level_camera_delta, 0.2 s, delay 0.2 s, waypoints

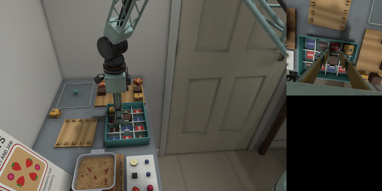R -111 626 699, 0 100 0, -11 0 99, 47. Camera 677, 0 59 81, 100 0 0

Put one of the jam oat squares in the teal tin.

R500482503501500500501
